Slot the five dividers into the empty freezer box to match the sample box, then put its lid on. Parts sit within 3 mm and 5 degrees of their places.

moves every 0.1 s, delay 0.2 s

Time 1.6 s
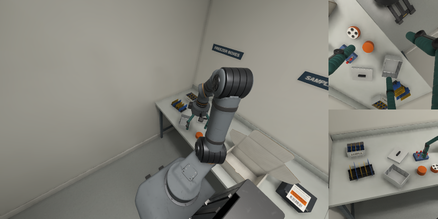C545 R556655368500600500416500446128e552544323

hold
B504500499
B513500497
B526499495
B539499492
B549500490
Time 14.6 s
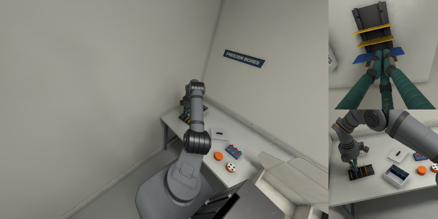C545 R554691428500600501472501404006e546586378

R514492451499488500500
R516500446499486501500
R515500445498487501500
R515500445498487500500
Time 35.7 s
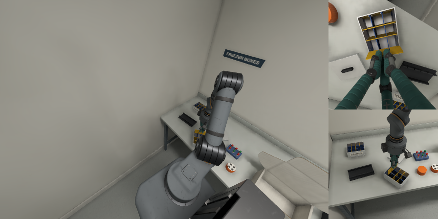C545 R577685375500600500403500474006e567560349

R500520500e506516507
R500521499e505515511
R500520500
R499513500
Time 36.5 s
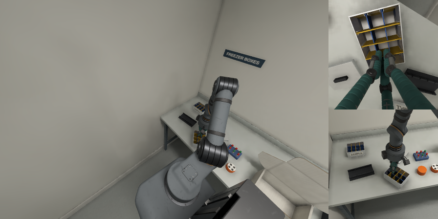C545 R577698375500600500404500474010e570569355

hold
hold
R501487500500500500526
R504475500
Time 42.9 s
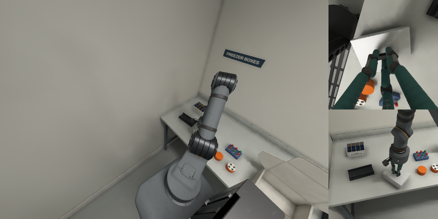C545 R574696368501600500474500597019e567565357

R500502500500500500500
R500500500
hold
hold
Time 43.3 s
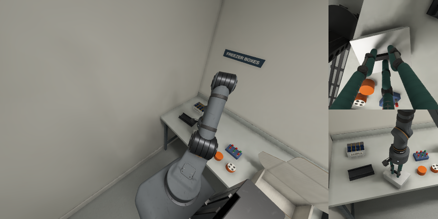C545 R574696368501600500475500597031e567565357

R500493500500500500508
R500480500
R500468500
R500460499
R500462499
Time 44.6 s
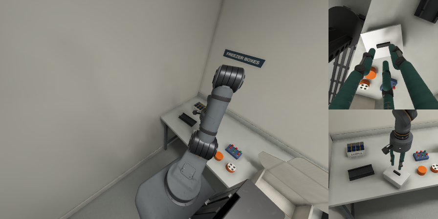C545 R574675368500600500475500597039e559551341

hold
hold
hold
hold
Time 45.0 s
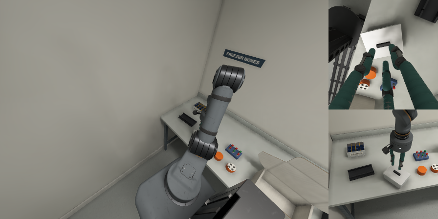C545 R574675368500600500475500597039e559551341

hold
hold
hold
hold
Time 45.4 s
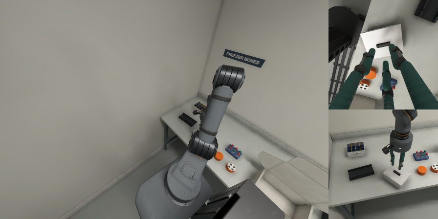C545 R574675368500600500475500597039e559551341

done
